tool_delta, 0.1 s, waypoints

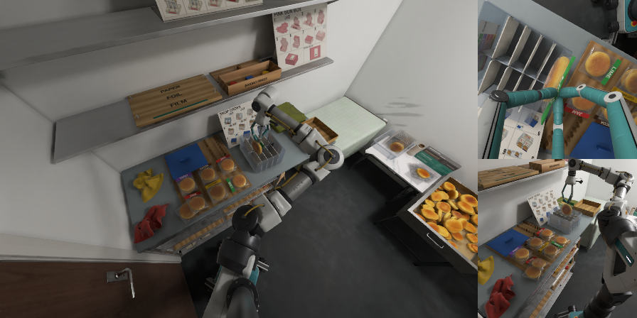R 113 744 630, -8 100 -4, -90 -9 -44, 2, tips 0 -7 198, 6 5 198, -6 5 197. Base. Head -68 56. Camera 1053, 0 84 55, 100 0 0

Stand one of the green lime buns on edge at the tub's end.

R500497530500500501498t500503499i500499500m499499500 B500500500 E501500
